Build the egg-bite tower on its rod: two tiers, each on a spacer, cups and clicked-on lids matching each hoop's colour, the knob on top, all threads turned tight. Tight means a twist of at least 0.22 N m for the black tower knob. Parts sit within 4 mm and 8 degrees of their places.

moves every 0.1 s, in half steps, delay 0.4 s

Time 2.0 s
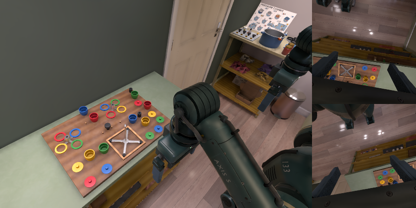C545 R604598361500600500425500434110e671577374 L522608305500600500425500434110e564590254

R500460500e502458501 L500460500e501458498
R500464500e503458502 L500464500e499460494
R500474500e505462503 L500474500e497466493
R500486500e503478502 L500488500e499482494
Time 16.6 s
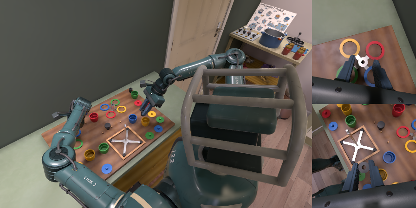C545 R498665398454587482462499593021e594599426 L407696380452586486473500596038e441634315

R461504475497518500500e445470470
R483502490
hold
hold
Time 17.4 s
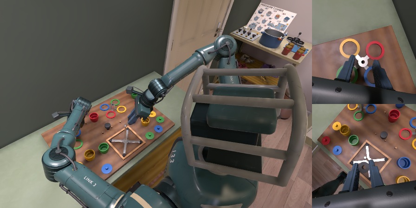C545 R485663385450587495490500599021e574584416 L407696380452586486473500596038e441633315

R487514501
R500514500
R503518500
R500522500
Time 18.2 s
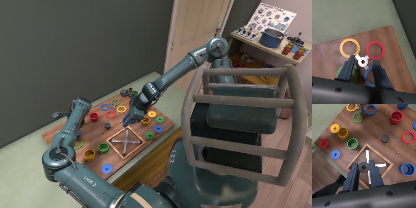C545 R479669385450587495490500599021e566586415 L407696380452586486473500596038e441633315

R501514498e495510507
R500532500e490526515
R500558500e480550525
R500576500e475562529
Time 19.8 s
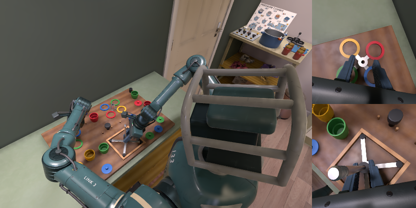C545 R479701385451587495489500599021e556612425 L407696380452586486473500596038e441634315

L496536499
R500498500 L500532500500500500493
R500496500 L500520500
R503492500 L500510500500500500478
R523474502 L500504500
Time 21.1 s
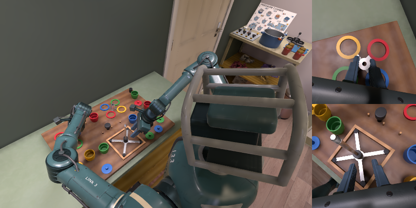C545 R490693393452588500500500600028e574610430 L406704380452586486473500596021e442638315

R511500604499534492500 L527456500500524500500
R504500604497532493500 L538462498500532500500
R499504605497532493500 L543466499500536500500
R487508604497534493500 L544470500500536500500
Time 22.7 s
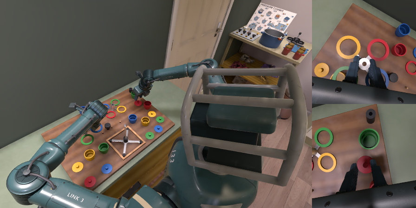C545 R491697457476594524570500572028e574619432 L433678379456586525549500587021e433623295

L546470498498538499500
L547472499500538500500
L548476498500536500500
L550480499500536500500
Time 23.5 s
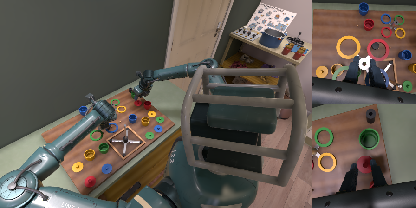C545 R491697457475594524570500572028e574619432 L455665379477586545590500544021e432618288

L556500498500536500500
L553504498501536498500
L548506498501534498500
L534506497500524500500
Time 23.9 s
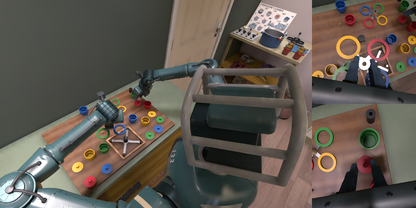C545 R491697457475594524570500572028e574619432 L465662378489587549598500521021e432617287

L521506498500514500500
L510504500500508500500
hold
hold
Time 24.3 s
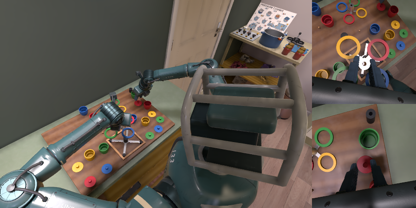C545 R491697457475594524570500572028e574619432 L476663378503586550600500494021e432618288

L502502514
L504504525
L505504531500498500500
L505504528
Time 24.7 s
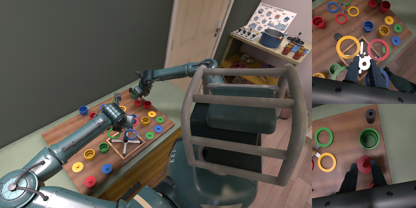C545 R491697457475594524570500572028e574619432 L479664377507586550599500487021e432619289

L503508517
L501514506
L500516500
L498518499
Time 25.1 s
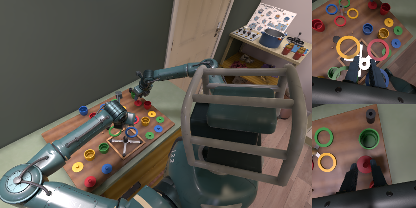C545 R491697457475594524570500572028e574619432 L480665382506587550599500487021e433619293

L500520500
L500518500
L500510500
hold
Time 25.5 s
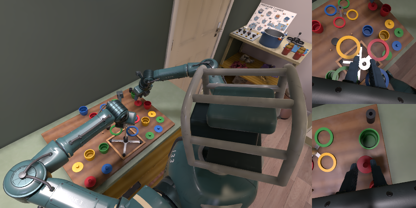C545 R491697457475594524570500572028e574619432 L480668384506586550599500487021e433621296

hold
R500508500
R500516500 L500500500
R500528500
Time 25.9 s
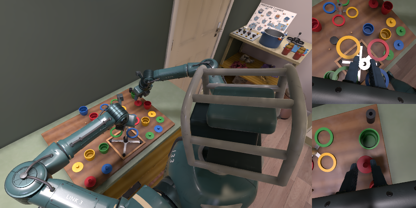C545 R491697457475594524570500572028e574619432 L480671384506586550599500488021e433622296

R498534499
R498530499
R500520500500500500493
R500510500
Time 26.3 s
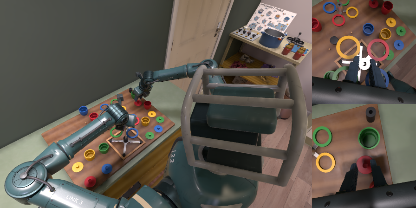C545 R491700457475594524570500572028e573621432 L480671384506586550599500488021e433623296

R500506500
hold
hold
R500500500500500500479
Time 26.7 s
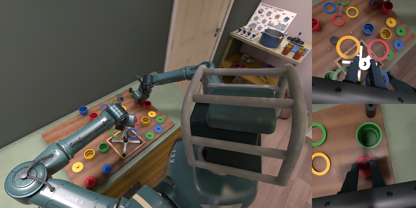C545 R491705457476594524570500572021e572623432 L480671384506586550599500488021e433623296

hold
hold
hold
hold
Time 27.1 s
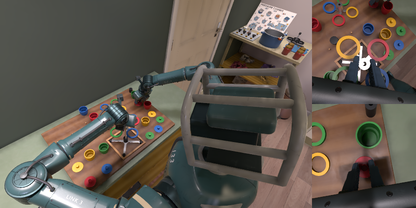C545 R491705457476594524570500572017e572623432 L480671384506586550599500488021e433623296

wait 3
R500496500 L500502500
R500482500 L500510500
R500464500 L500522500
R502444497 L500544500
R512434494 L500562500e497528500
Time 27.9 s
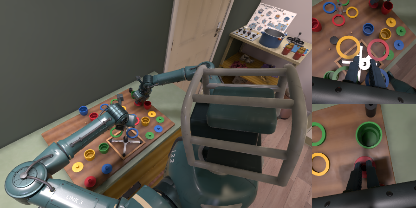C545 R491705457476594524570500572011e572623432 L480671384506586550599500488021e433623296

R537450480 L501570498e501532506
R563472464 L501568498e501534506
R574490459e572482500 L500556500e500528503
R567500462e566488498 L500540500
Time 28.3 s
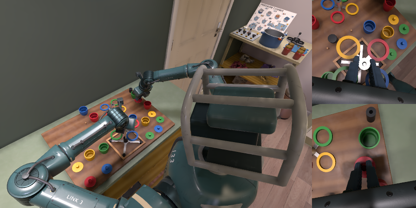C545 R491696457475594524570500572011e574620432 L480678384506587550599500488021e433625296

R547506472 L500526500
R526510484 L500516500
R512508494 L500508500
hold
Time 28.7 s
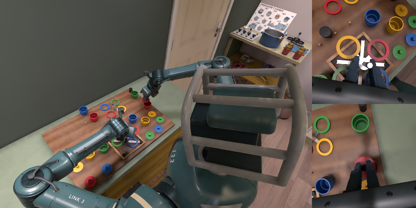C545 R505691448475594524570500572011e590614432 L480692384506586550599500488021e433633297

hold
hold
R485506514 L500502500500500500515
R474512526
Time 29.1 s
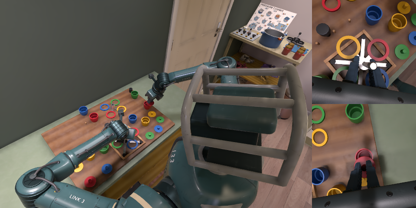C545 R509692446476594524570500572011e593615432 L480694384506586550599500488021e433634297

R479514519
R493514507
R500516500 L501496498
R500518500 L501492496
R501526498498500499500 L496474478
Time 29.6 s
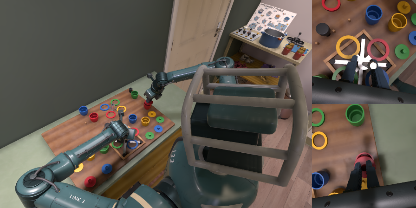C545 R506694450476594524570500572011e589616432 L480694384506586550599500488036e433634297

R503534500497500498500 L490456459498498499500
R504544498 L474454454494488501500
R505552496496500495500 L459464461490478500492
R504552498 L445474463486470500500
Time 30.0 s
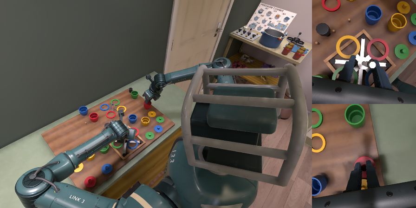C545 R505697450476594524570500572011e588617432 L480693384506586550599500488036e433634296

R506546499 L436484459484466498500
R504510501497500498500 L434494458484466498500
R501472496498498499500 L439502461484468498500
R492450470500494500500 L457504471488476499500
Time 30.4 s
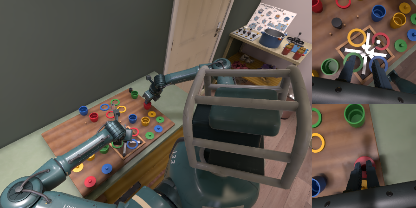C545 R505698450476594524570500572011e588618433 L476684374502588548600500496033e431628288

R480440439502490501500 L476504478494486498500
R473454414500484500500 L488506489
R468464403500482500500 L494506498498498499500
R469468399500482500500 L500502500
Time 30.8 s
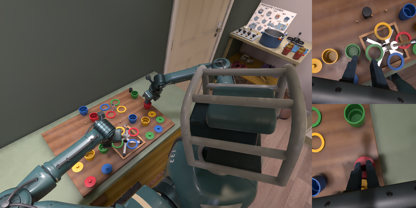C545 R505696449476594523569500572011e589618432 L462682365492593537598500521028e430625279

R470470395500482500500e460472491
R468478393498480499500e449472488
R467488395498480499500e443476486
R469496399499482502500e438482483
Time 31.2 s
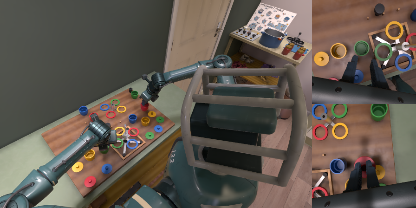C545 R500686433473594521562500579011e586612431 L459683362491594533596500527028e430626277

R472502406499484502500
R478506428500488500500
R487510456500492500500
R494506481
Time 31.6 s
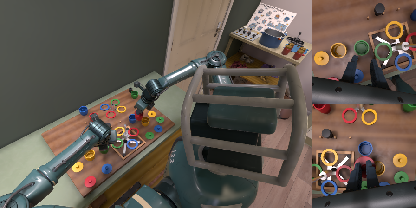C545 R492681408471594517549500587011e572606428 L459683362491594533596500527028e430626277

R499502494
hold
hold
R499512502
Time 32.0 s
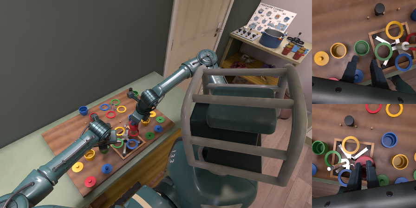C545 R488682394469594515541499591011e564606426 L459683362491594533596500527028e430626277

R500522500
R500528500
R500530500
R500528500
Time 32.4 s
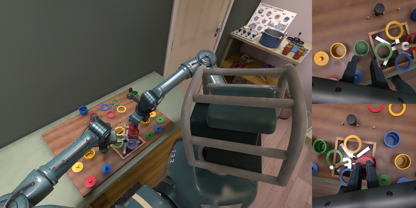C545 R488683394469594514541500591011e564606426 L459683362491594533596500527028e430626277

R500524500
R500514500
hold
R498502499497498500500
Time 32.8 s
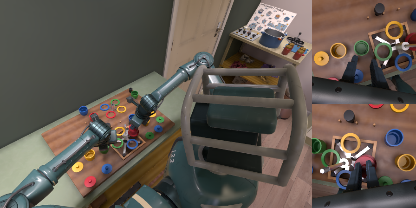C545 R488689394469594515541500591011e562609426 L459683362491594533596500527028e430626277

hold
hold
hold
R500500500500500500515
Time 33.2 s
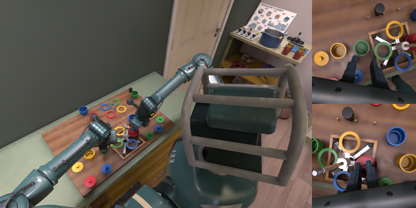C545 R488691394469594515541500591011e561610426 L459683362491594533596500527028e430626277

hold
hold
hold
hold
hold
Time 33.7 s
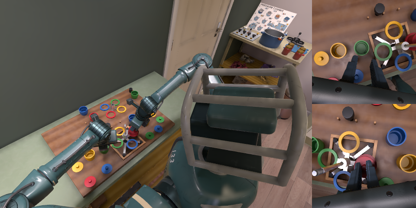C545 R488691394469594514541500591013e562611426 L459683362491594533596500527028e430626277

hold
R500498500
R499492502 L502500501
R500478500 L513500499
R504464505 L527500497
R516466526502500501500e536480504 L553500494e500490527
R528478550504500505500e559488513 L578500494
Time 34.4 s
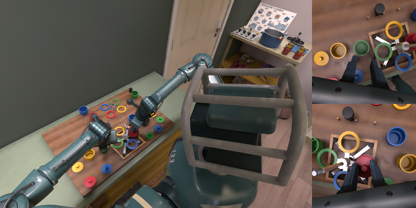C545 R488691394469594514541500591026e562611426 L459683362491594533596500527028e430626277

R540494568504500508500e579506520 L594500503
R546504580503500510500e592518519 L597500516
R548516581503500510500e594524516 L592504534
R546526580504500508500 L585506549500500500500
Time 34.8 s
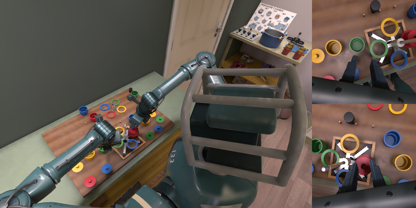C545 R489684396468594514541500591026e566607427 L465683361491594533596499527028e430625280

R546536577504500508500 L576516562
R544540576504500508500 L568526571
R540538571504502508500 L558536576
R536534563504502508500e558542495 L553540577
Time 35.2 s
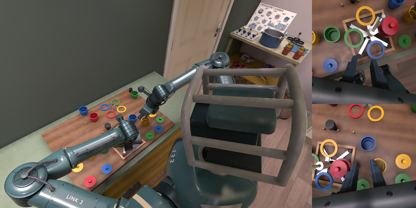C545 R498685412462591517541500591026e585610431 L485683365491594533596500527028e434623298

R526526546504500505500e545534495 L546538573
R516516529502500504500e525518496 L541534566
R505506513 L529526548
L518518530
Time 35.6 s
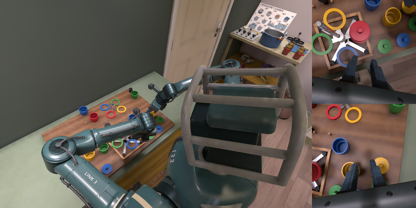C545 R508693428457588519541500591026e601619431 L500688379491594533596500527028e444626319

L507508515
L502502504
hold
hold
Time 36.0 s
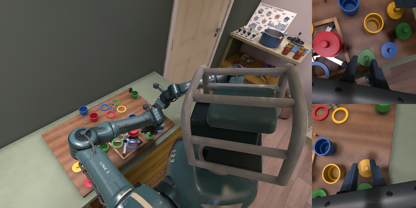C545 R512697435454587520541500591026e607623430 L510696394491594533596500527028e456632332

L499506502
L500516500
L502528501
L502534501
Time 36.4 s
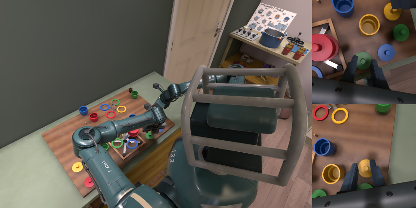C545 R512697435454587521541500591026e607623430 L510697395491594533596500527028e456632333

L500530500
L500520500500500500493
L500512500
L500508500
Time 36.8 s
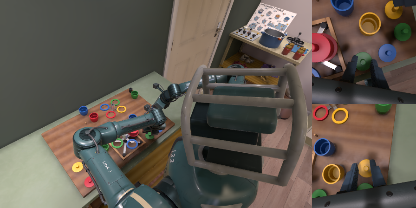C545 R512697435455587521541500591026e607623431 L510700395491594533596500527028e456634333

hold
hold
L500500500500500500479
hold
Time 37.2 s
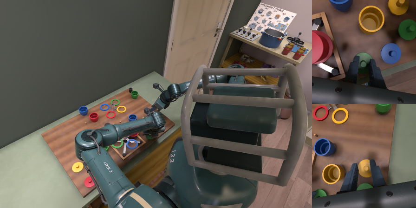C545 R512697435454587521541500591026e607623430 L510705395491594533596500527021e457637333

hold
hold
L500496500
L500482500
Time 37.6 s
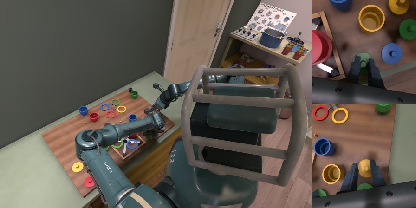C545 R512697435455587521541500591026e607623430 L510705395491594533596500527012e457637333

L498466496
L492452477
L483442458
L472440440
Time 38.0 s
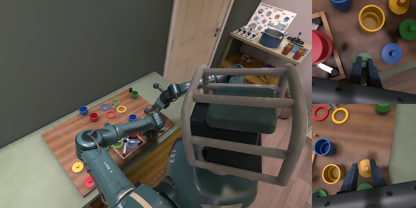C545 R512697435455587521541500591026e607623430 L510705395491594533596500527011e457637333

L466444431
L452454429
L440464430
L427478438
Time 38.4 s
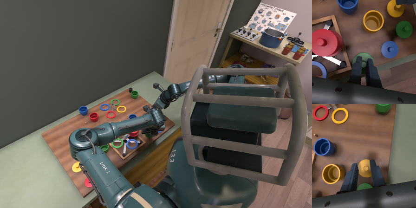C545 R512697435454587520541500591026e607623431 L509696390491594533596500527011e453632330

L418490446e450486402
L411500453
L408508461
L405516474
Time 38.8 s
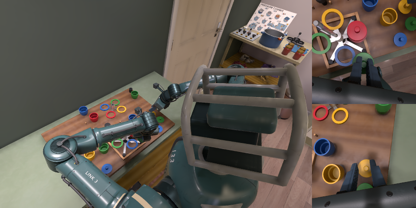C545 R512697435454587520541500591026e607623430 L499685375491594533596500527011e442625316

L405524488
L411530500
L419530506
L441522507
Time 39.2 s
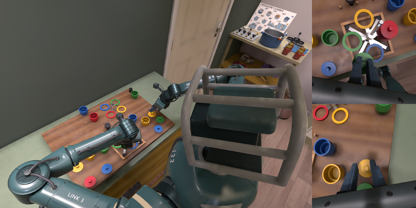C545 R512697435454587520541500591026e607623430 L480684365491594533596500527011e432624294

L464514506
L485506504
hold
L500500500
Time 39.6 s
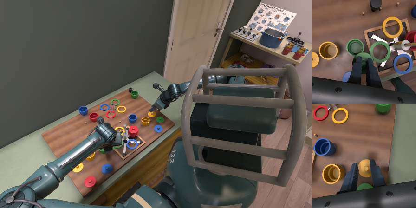C545 R512697435454587521541500591026e607623430 L459691364491594533596500527011e430629280

hold
R500502500 L498500503
R500508500 L494504518
R500516500 L491506533
R500526500 L494512525
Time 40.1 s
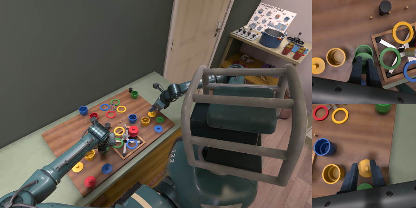C545 R512697435455587521541500591026e607623430 L456692365491594533596500527011e430629280

R500532500 L496514509
R500528500 L498516499
R500520500500500500495 L500516500
R500512500 L501526498498500499500
